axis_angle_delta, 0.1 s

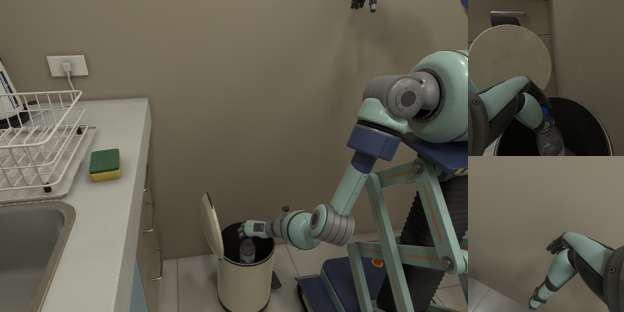R 495 85 1217, 0 0 -100, 100 0 0, 96, tips 15 -12 123, 21 106 124, 4 106 125, -13 107 122. L 344 492 398, 50 13 -86, -18 -95 -25, 16, tips 15 -28 125, 21 -58 125, 4 -60 126, -13 -56 122. Camera -562 717 1318, 84 -15 -51, -18 -98 1

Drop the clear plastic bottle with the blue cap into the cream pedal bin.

right position: 0.0 0.0 0.0; rotation: 0.67 -0.71 0.22 0.1
left position: 0.0 0.0 0.2; rotation: 0.34 0.93 0.12 0.1; gripper: 0.1; thumb: 0.0 -0.4 0.0; index: 0.0 -0.1 0.0; middle: 0.0 0.2 -0.1; ring: 0.0 0.1 0.0
